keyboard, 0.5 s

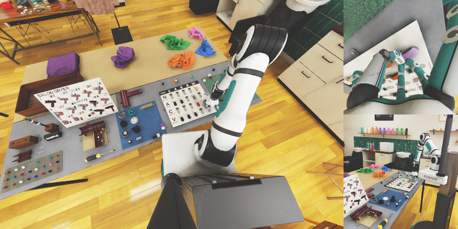R 311 854 479, 1 100 4, -89 3 -45, 23, tips 0 -15 149, 111 -36 130, 9 17 145, -12 20 146, -112 -36 129. Base. Camera 1687, 0 90 43, 100 0 0

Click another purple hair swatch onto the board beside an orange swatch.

> r1 z24 thumb 0 -40 10 middle 17 30 9 ring -16 25 9
